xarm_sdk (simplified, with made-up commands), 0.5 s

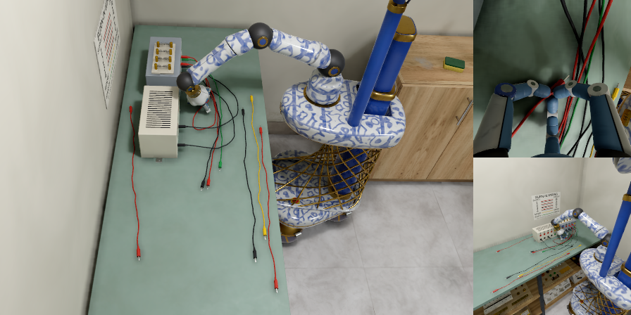R 557 45 5, -26 -46 -85, -96 4 27, 7, tips 0 -12 132, 10 5 130, -9 6 131. Base. Camera 438 1528 1397, -2 -65 -76, -100 -6 7
arm.set_servo_cartesian([556.8, 45.0, 5.5, 162.3, -27.2, -83.9])
arm.set_gripper_position(41)
arm.move_thumb(0.0, -12.1, 131.5)
arm.move_index(9.6, 5.3, 129.8)
arm.move_middle(-9.4, 6.0, 130.5)
base.move(0.0, 0.0, 0.0)

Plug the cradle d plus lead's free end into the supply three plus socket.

arm.set_servo_cartesian([557.4, 46.0, 22.1, 162.2, -27.1, -83.9])
arm.set_gripper_position(16)
arm.move_thumb(0.0, -10.2, 130.4)
arm.move_index(8.5, 4.6, 129.9)
arm.move_middle(-7.2, 3.3, 129.2)
base.move(0.1, 0.0, 0.0)
